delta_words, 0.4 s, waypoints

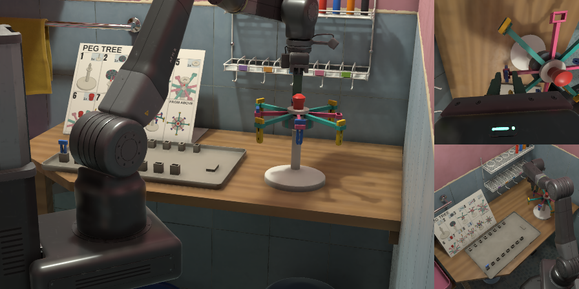R 214 412 1663, -1 100 -4, -7 -4 -100, 24. Base. Camera 609, 0 31 95, 100 -1 0

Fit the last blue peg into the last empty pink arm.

R left 32 up 34 away 1 tipaway 0 B500500500
